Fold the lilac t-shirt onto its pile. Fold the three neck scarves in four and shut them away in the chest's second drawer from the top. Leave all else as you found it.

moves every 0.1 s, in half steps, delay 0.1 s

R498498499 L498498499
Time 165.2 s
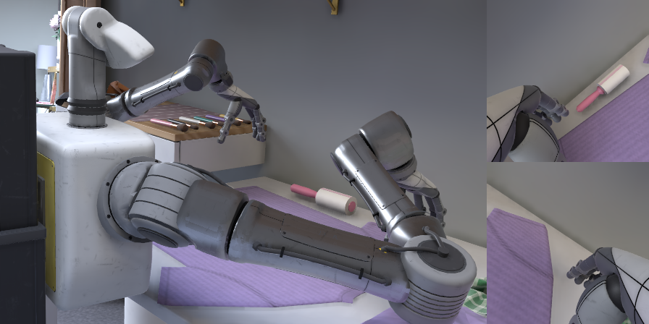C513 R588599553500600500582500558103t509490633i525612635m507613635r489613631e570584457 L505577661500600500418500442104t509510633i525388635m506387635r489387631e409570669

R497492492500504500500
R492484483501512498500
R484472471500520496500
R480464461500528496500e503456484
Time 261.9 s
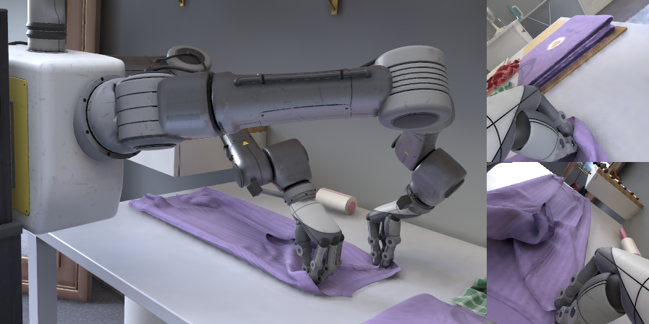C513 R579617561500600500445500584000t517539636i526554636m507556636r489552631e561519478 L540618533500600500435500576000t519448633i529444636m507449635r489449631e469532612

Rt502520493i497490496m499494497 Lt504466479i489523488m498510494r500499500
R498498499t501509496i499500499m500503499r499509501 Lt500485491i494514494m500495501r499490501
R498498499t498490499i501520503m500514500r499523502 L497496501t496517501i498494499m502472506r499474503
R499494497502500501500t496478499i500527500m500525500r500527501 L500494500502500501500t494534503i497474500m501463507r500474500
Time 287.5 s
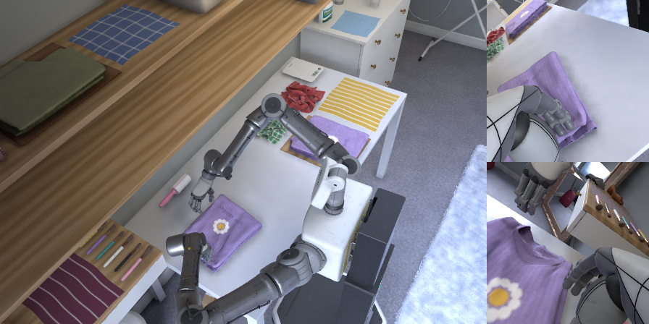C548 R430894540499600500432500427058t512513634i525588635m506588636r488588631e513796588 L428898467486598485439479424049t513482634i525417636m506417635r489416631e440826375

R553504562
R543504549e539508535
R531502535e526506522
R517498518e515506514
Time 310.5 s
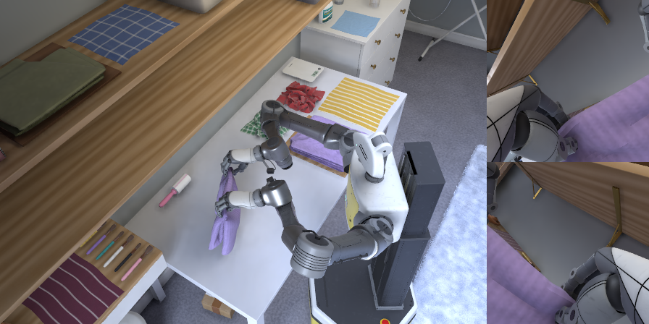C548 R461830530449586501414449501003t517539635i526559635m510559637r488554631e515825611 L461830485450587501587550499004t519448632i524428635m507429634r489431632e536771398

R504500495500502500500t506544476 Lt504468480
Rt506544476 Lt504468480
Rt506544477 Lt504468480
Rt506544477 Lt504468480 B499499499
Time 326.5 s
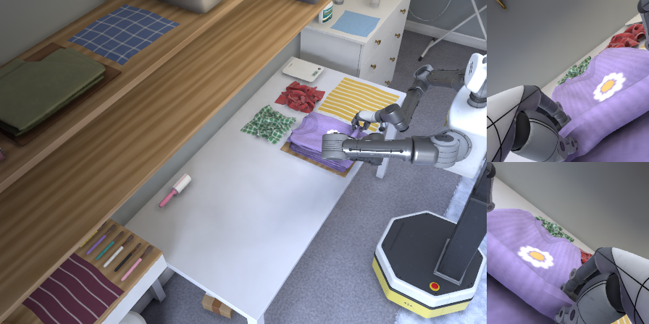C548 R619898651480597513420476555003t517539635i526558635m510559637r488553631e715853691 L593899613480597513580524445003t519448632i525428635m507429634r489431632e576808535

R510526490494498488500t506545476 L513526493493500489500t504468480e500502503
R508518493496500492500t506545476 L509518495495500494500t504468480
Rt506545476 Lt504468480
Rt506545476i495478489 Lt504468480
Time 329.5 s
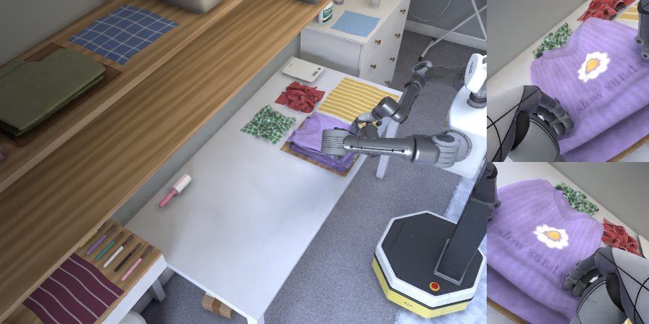C548 R625901646508599494418510556053t513516634i525586636m506586635r489586631e712849693 L599901608508599495582490444053t513484634i525415635m507415635r488414632e575799533

Ri501498499 Lm500499500
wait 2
R506506499
R507508501i500500501 Li500500501
Ri499501501
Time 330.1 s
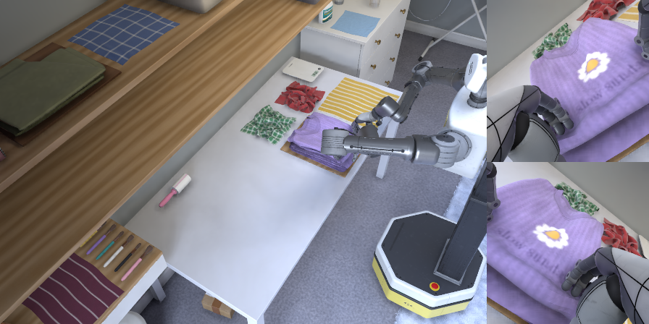C548 R626901647509599494418510556053t513516634i526585635m506586635r489586631e713848693 L599901608508599495582490444053t513484634i525415635m507415635r488414632e575799533

hold
hold
R509502492 L511504493498500499500
R514500488500500497500 L517502488497500498500
R521498483498500496500e482488501 L523498483495500496500
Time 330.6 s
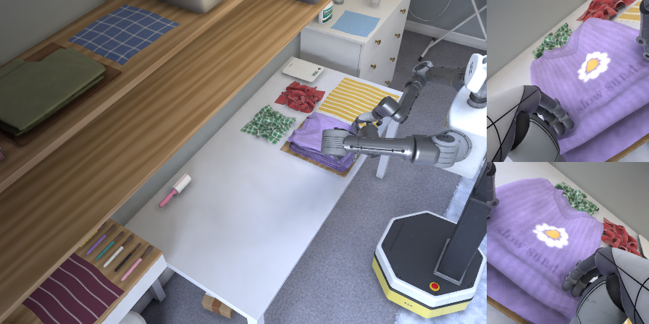C548 R626901646508599494418510556053t513516634i525586636m506586635r489586631e713849693 L600901608509599495582490444054t513484634i525414636m507414635r488414632e575799533

R526494480498500496500 L529496479495500496500i500501499
R529490479 L529494479
R527490478 L528490481
R519484482 L521484486499500502500e501486506
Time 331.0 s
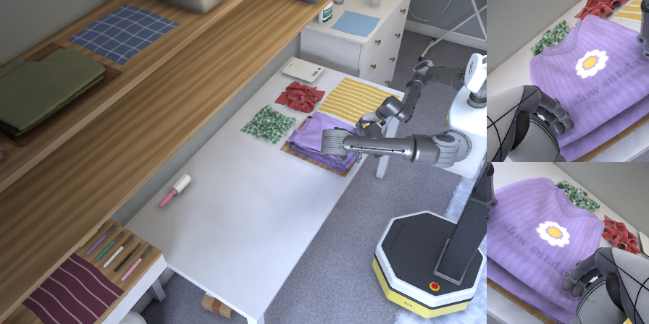C548 R631899643510599492418513556053t513516634i525586636m506586635r489586631e714848694 L605899605511599493582487444054t513484634i525415635m507414635r488414632e575799533

R511478489504500501500 L513480490500500503500e500482503
R504474495505500504500 L506476495502500507500e500480503
R501472496505498506500 L504474498504500508500
R501472498506498505500 L504474498502502507500
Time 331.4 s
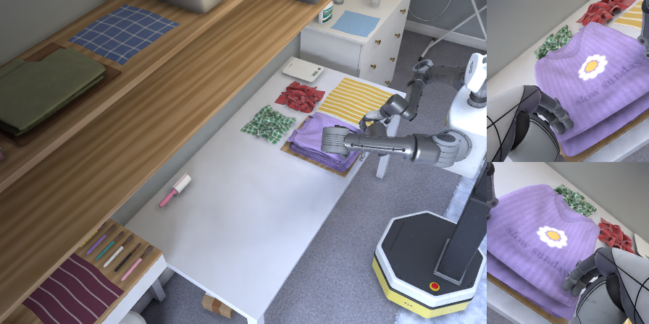C548 R633894642508599494418510557053t513516634i525586636m506586635r489586631e713847694 L607893603509599495582490444054t513484634i525415635m507414635r488414632e575795533

R500470497506500505500 L501470498504502508500
R498472496507500508500 L501472498504500508500
R499474494507500508500 L501476498504500508500
R501480496505500504500 L503480500502500507500
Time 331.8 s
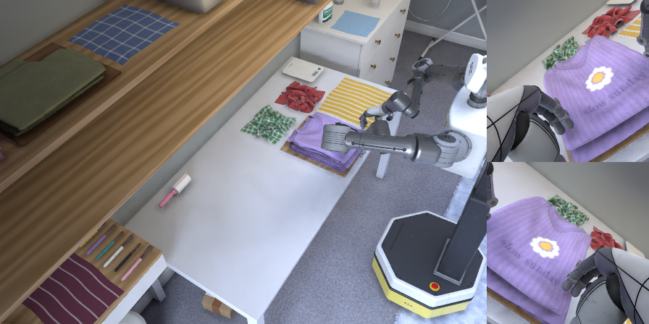C548 R632886642503600498418503557053t513516634i525586636m506586635r489586631e712845695 L606886604503600498582496443054t513484634i525415635m507414635r488414632e575791532

R501486496503498502500 L504488498e502486501
L504496498500500503500e502492501
R504502495
hold
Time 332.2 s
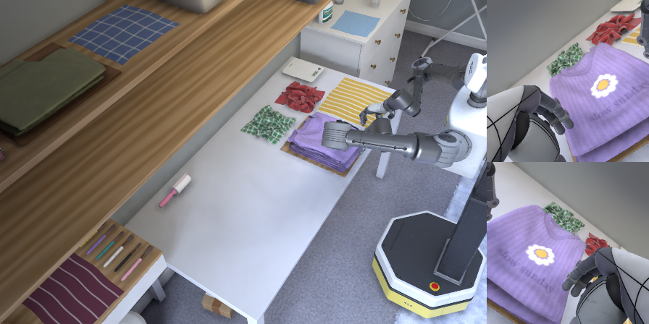C548 R632882643500600500417500556053t513516634i525586636m506586635r489586631e711844695 L605882604500600500582500443054t513484634i525415635m507414635r488414632e575788532

R502502494
hold
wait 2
L508506496
hold
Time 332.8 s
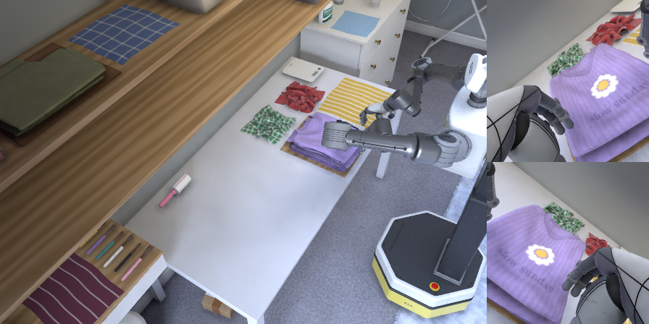C548 R632882643500600500417500556053t513516634i525586636m506586635r489586631e711844695 L605882604500600500582500443054t513484634i525415635m507414635r488414632e576789532

L505506496
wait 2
B502500500
B509501500
B518503499
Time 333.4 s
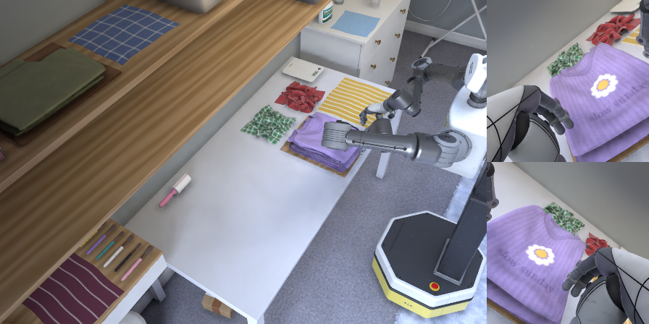C548 R632882643500600500417500556053t513516634i525586636m506586635r489586631e711844695 L605882604500600500582500443054t513484634i525415635m507414635r488414632e575789532

B526504499
R496506495501500498500 B534505499
B540506499
B544507498
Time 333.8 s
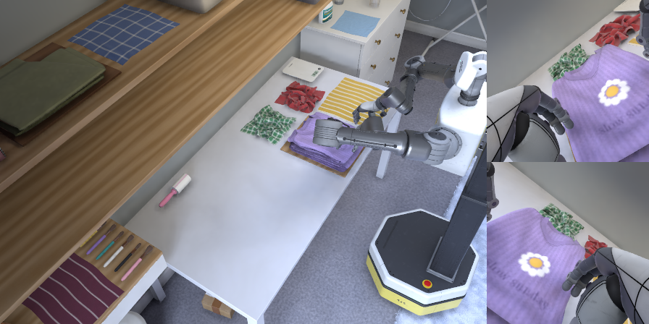C548 R622882648500600500418500557053t513516634i525586636m506586635r489586631e701844700 L595882609500600500582500443054t513484634i525415635m507414635r488414632e565789537

B546507498
B545506498
B542506499
B538506499
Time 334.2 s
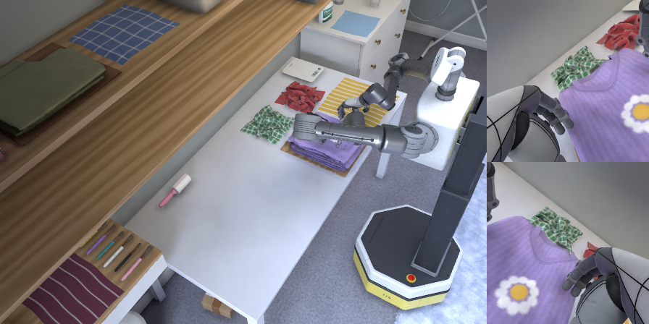C548 R604882657500600500418500557053t513516634i525586636m506586635r489586631e683844709 L577883618500600500582500443054t513484634i525415635m507414635r488414632e547789547

R505502494 B532505499
B525503499
B515502499
B505501500
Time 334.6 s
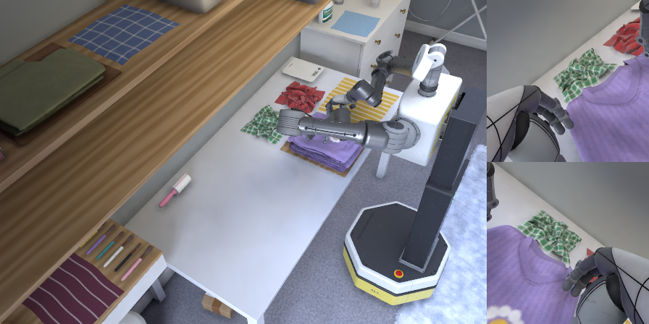C548 R591882663500600500418500557053t513516634i525586636m506586635r489586631e671844715 L565883625500600500582500442054t513484634i525415635m507414635r488414632e534789553

hold
hold
hold
hold
